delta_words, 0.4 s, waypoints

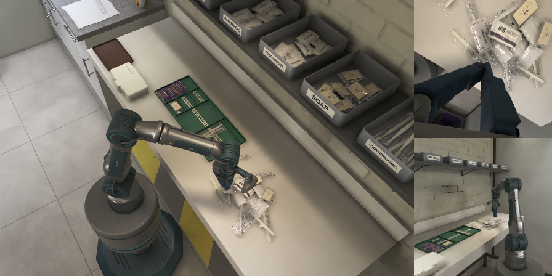R 83 1309 693, 0 100 2, 82 1 -57, 0. Base. Camera 1422, 0 81 58, 100 0 0

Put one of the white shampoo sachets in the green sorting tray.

R right 50 up 3 near 107 tipnear 1 cw 14
